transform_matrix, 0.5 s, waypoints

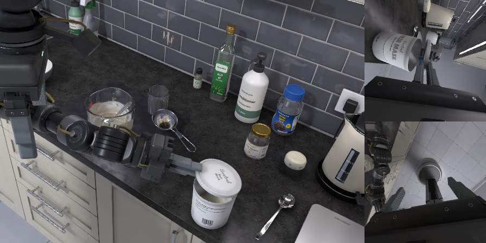R 386 7 1340, 0 0 -100, 0 -100 0, 110. L 692 164 1061, 94 -25 -21, 21 -5 98, 8. Camera 488 -435 1679, 20 77 -61, 98 -18 10
right matrix: 1.000 0.002 0.001 0.386 0.002 -1.000 0.000 0.007 0.001 0.000 -1.000 1.340; gripper: 0.110
left matrix: 0.258 0.207 0.944 0.692 0.966 -0.054 -0.252 0.164 -0.001 0.977 -0.214 1.061; gripper: 0.008

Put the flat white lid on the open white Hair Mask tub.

right matrix: 1.000 0.002 0.001 0.386 0.002 -1.000 0.000 0.007 0.001 0.001 -1.000 1.340
left matrix: 0.261 0.200 0.944 0.693 0.965 -0.051 -0.256 0.163 -0.003 0.978 -0.207 1.045; gripper: 0.006
